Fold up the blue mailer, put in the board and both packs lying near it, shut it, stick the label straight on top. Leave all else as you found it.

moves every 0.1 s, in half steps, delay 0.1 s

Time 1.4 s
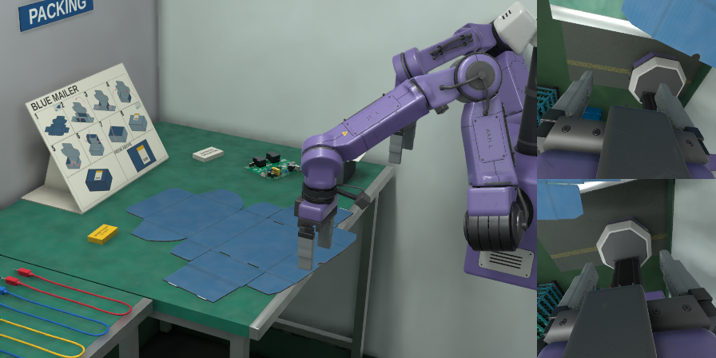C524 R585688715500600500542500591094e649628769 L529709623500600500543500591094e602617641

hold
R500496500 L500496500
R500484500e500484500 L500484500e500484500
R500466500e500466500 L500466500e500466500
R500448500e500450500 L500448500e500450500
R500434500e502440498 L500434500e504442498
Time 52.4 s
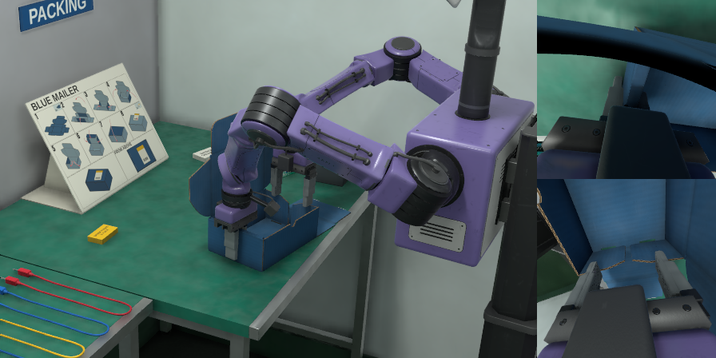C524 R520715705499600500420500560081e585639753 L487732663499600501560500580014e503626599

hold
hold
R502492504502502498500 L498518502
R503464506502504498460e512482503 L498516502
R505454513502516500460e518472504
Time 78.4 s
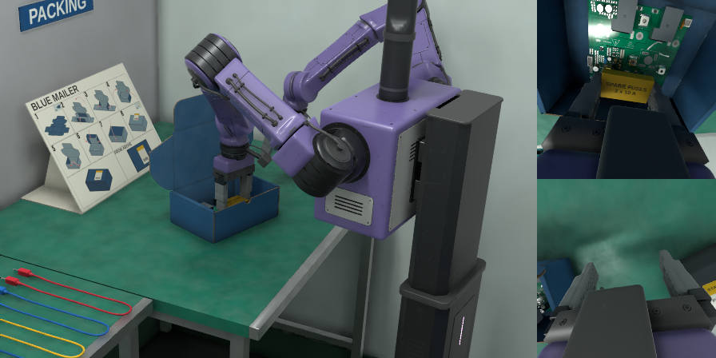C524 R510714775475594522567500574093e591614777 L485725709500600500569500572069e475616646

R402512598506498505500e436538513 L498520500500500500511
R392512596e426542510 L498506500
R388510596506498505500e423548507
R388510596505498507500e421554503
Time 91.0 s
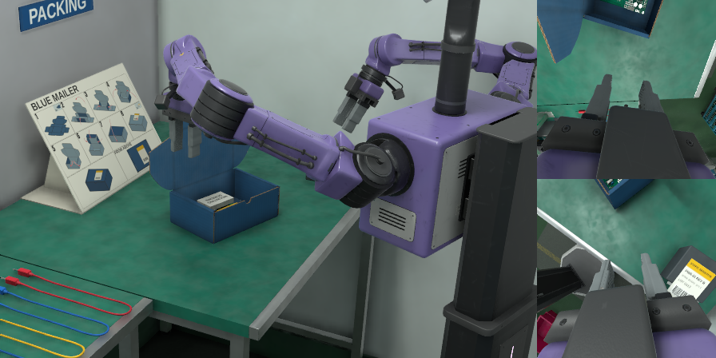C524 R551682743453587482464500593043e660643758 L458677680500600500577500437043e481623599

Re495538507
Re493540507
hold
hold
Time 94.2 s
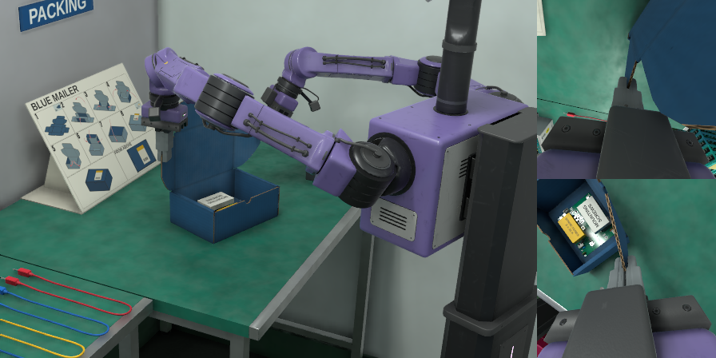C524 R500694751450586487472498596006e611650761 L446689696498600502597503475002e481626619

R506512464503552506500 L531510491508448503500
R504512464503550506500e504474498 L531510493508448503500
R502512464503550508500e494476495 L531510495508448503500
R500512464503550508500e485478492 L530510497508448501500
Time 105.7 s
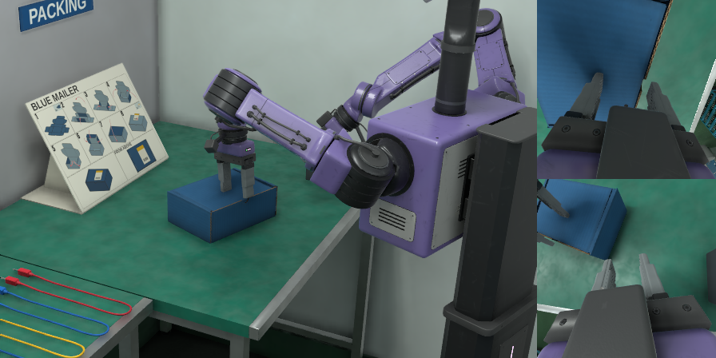C524 R528702741431573504522516596038e636620756 L487713706509599491571487430067e485628634

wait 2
R502502500
R506508501494502501500e502500500
R510516503488502503500e504498498
R516522504477504503500e508494497
R522528504469506505500e510498497
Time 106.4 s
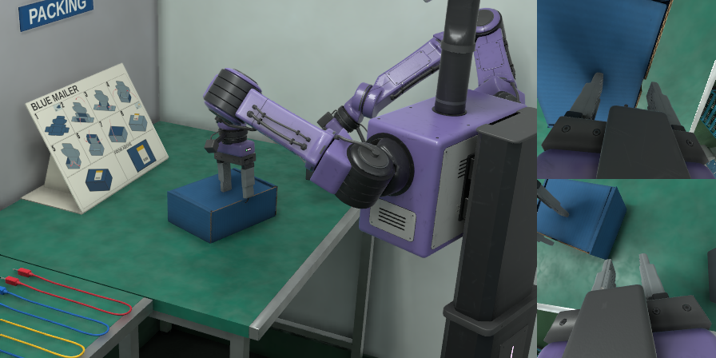C524 R529703741431572502523519595038e637620756 L487713706509599491571487430067e485628634

R527532507461510508500e514498498
R535532512454512511500
R542530517448516514500
R550524524442520517500
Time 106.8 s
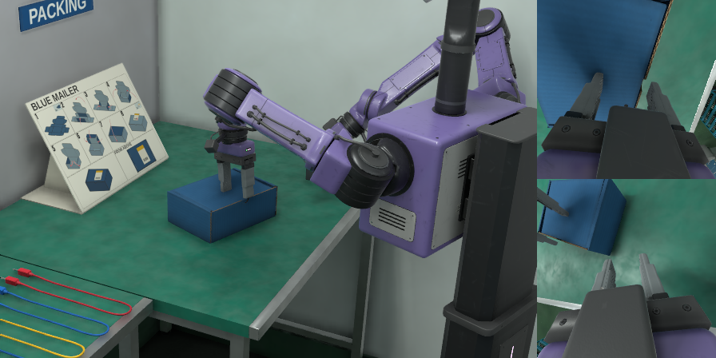C524 R533708742428569490526540588038e640620755 L487713706509599491571487430067e485628634

R555516532439524521500
R562506541437526525500e525492493
R569494552436530529500e527496493
R578484561438534533500e529494491
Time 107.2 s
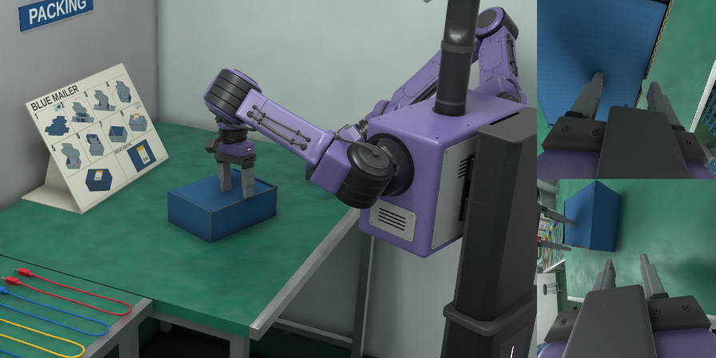C524 R542711747419555480530569566038e644619754 L487713706509599491571487430067e485628634

R583474570440538535500e529496491
R590466575443538538500e529496491
R594460579449540538500e529498491
R596458579453538539500e527498493
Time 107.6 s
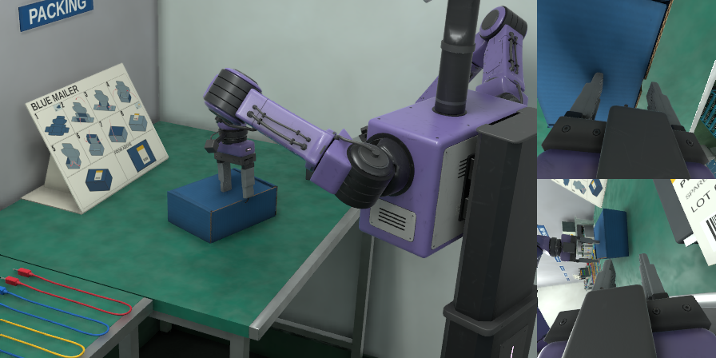C524 R555707758407532483525591534038e649618753 L487713706509599491571487431067e485628634

R596458577459538538500e527500493
R591460571466534534500e525498493
R584464562473532529500e521500492
R571468550479526526500e519500494
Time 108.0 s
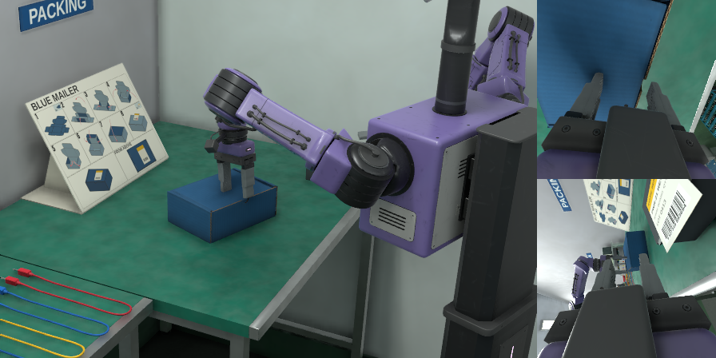C524 R572700771400509500509599508038e652617751 L487713706509599491571487431067e485628634

R556476539484520520500e515500496
R537484524488514513500
hold
R507496505498504504500
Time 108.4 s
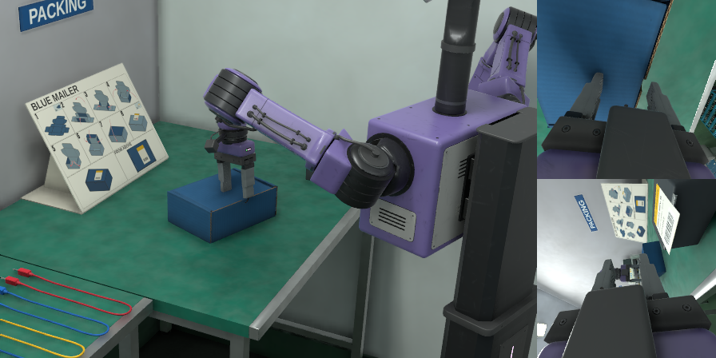C524 R579697776400501508501600500038e654617751 L487713706509599491571487431067e485628634

R502498502
hold
hold
hold
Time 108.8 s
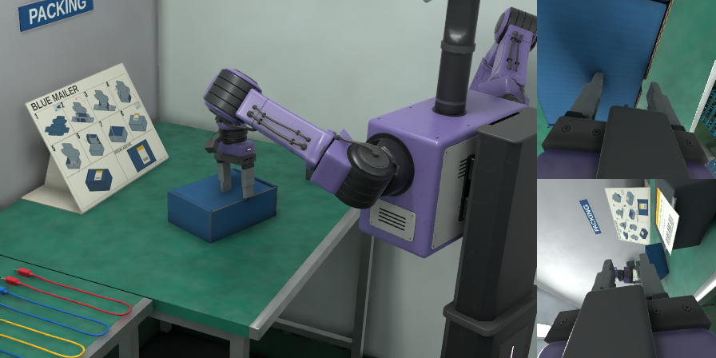C524 R579696776400500509500600500038e654618751 L487713706509599491571487431067e485628634

R496536502
R492572503
R487602505
R485606508500500500496
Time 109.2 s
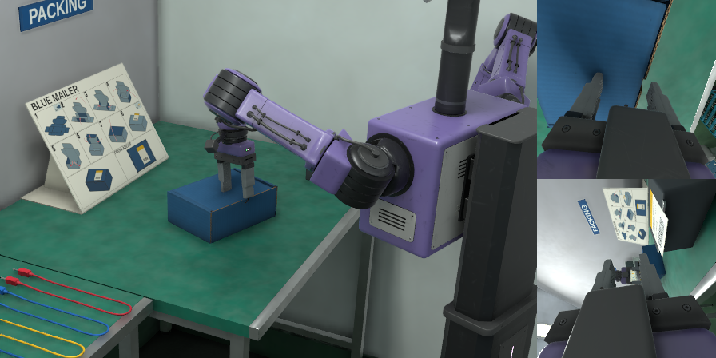C524 R578707777400499509499600500038e656626755 L487713706509599491571487430067e485628634

R474584513
R460554518500502498492e500564520
R451526521
R454510519500502498495
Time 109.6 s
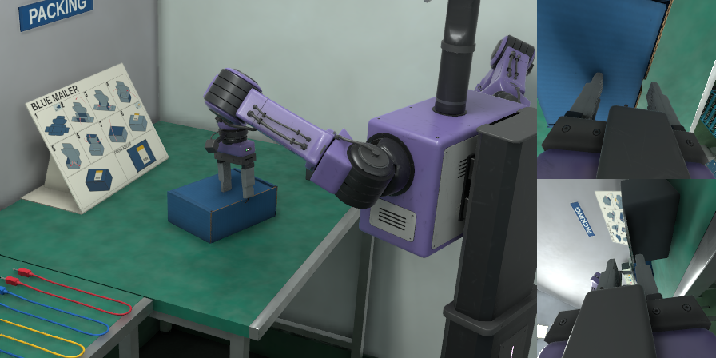C524 R573715779400499509499600500028e657638759 L487713706509599491571487431067e485628634

R466504514
R479502510
hold
hold
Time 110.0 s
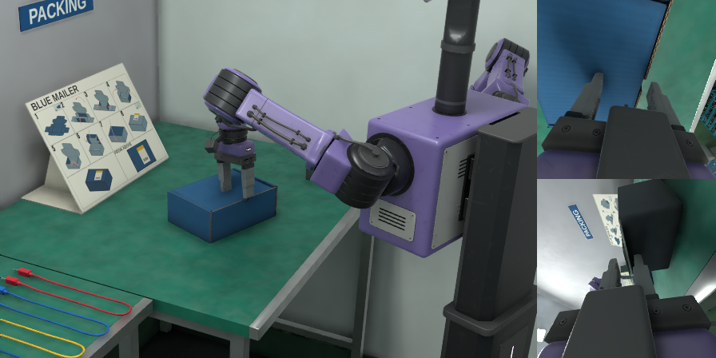C524 R568716781400500510500600500023e654639760 L487713706509599491571487431067e485628634

hold
R500500500500500500477
hold
hold
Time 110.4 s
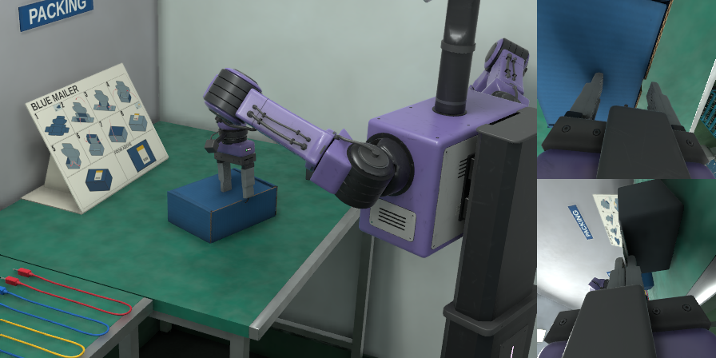C524 R568716781400500510500600500000e654639760 L487713706509599491571487431067e485628634

hold
hold
hold
R508474497 L500480498
